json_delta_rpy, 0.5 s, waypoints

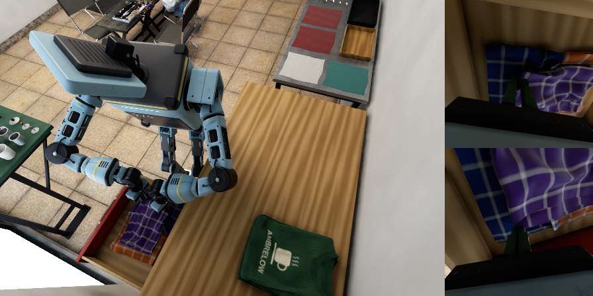R 396 -73 724, 16 -5 -99, 97 -20 17, 2. L 429 71 727, 16 -6 -98, 92 -34 18, 11. Base. Camera 661 473 1852, -49 -14 -86, -20 98 -5

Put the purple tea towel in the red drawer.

{"right": {"position": {"x": -13.5, "y": 2.7, "z": -12.3}, "rotation": {"roll": 0.0, "pitch": 0.1, "yaw": 0.0}}, "left": {"position": {"x": -12.5, "y": 2.5, "z": -12.0}, "grip": 0.07}}
